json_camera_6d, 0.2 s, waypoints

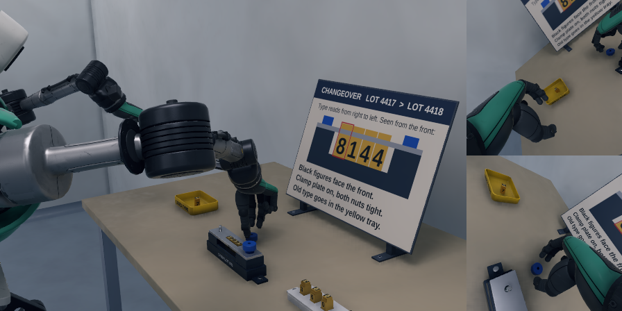R 40 155 1209, 4 96 28, 36 -28 89, 40, tips 15 20 124, 24 75 125, 6 74 125, -10 41 66, -22 39 59. L -215 -3 1338, 4 96 26, -87 16 -47, 51, tips 15 -14 124, 23 -80 126, 6 -79 125, -10 -40 66, -21 -39 59. Base. Camera 511, -4 -96 -27
{"right": {"position": [0.040, 0.155, 1.209], "rotation": [-0.933, -0.064, 0.355, 0.359, -0.276, 0.892], "gripper": 0.040, "thumb": [0.015, 0.020, 0.124], "index": [0.024, 0.075, 0.125], "middle": [0.006, 0.074, 0.125], "ring": [-0.010, 0.041, 0.066], "little": [-0.022, 0.039, 0.059]}, "left": {"position": [-0.215, -0.003, 1.338], "rotation": [0.490, 0.209, -0.846, -0.871, 0.159, -0.465], "gripper": 0.051, "thumb": [0.015, -0.014, 0.124], "index": [0.023, -0.080, 0.126], "middle": [0.006, -0.079, 0.125], "ring": [-0.010, -0.040, 0.066], "little": [-0.021, -0.039, 0.059]}, "base": [0.000, 0.000, 0.000]}

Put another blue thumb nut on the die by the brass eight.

{"right": {"position": [0.041, 0.170, 1.213], "rotation": [-0.933, -0.063, 0.356, 0.359, -0.278, 0.891], "gripper": 0.040, "thumb": [0.015, 0.020, 0.124], "index": [0.024, 0.075, 0.125], "middle": [0.006, 0.074, 0.125], "ring": [-0.010, 0.040, 0.065], "little": [-0.021, 0.039, 0.059]}, "left": {"position": [-0.215, -0.003, 1.338], "rotation": [0.490, 0.209, -0.846, -0.871, 0.159, -0.465], "gripper": 0.051, "thumb": [0.015, -0.014, 0.124], "index": [0.023, -0.079, 0.126], "middle": [0.006, -0.079, 0.125], "ring": [-0.010, -0.040, 0.066], "little": [-0.021, -0.039, 0.059]}, "base": [0.000, 0.000, 0.000]}
